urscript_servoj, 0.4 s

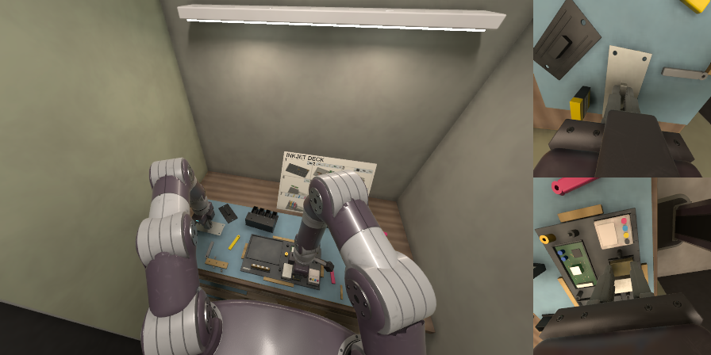R joints -27 37 27 115 5 1 -66, 325 -52 57, 0 0 -100, -100 4 0, 30. L joints 25 54 17 83 0 25 -118, 460 375 41, 0 0 -100, -100 6 0, 11. Torso joints 823. Base. Camera 24 18 842, 70 13 -70, 18 -98 0
servoj([-0.4735, 0.6540, 0.4636, 2.0005, 0.0942, 0.0245, -1.1541]) # right
rq_move(174) # right
servoj([0.4343, 0.9477, 0.3047, 1.4459, -0.0020, 0.4378, -2.0637]) # left
rq_move(225) # left
set_torso([0.823])
set_base([0.000, 0.000, 0.0000])

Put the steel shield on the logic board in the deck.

servoj([-0.2688, 0.6175, 0.3853, 2.1100, -0.0099, 0.0304, -1.4302]) # right
rq_move(185) # right
servoj([0.2930, 0.7560, 0.4244, 1.5511, -0.0048, 0.4075, -1.9203]) # left
rq_move(236) # left
